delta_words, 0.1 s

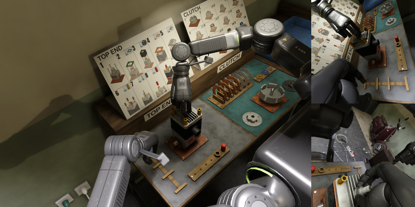R 50 705 633, 1 100 1, -7 1 -100, 13, tips 15 32 124, 24 59 125, 6 61 125, -10 40 58, -21 40 53. L -81 695 420, 0 100 0, -37 0 -93, 13, tips 15 -27 124, 15 -67 125, 7 -44 74, -10 -40 66, -22 -39 59. Base. Camera 1787, -7 72 69, 100 10 0

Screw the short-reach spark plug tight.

R left 1 cw 33 close 13t502522491i498489496m500487494r500501498l500500499 L right 0 close 1t500500500i500500500m499500500r500500500l500500499 B500500500
